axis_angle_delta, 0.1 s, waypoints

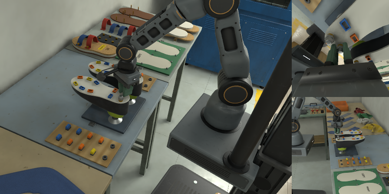R 413 152 168, -1 0 -100, 96 -30 -1, 17. Base. Camera -41 811 830, 36 -67 -65, -83 -55 10

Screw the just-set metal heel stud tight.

position: 0.0 0.0 0.1; rotation: 0.36 -0.11 -0.93 0.2; gripper: 2.4
base: 0.0 0.0 0.0
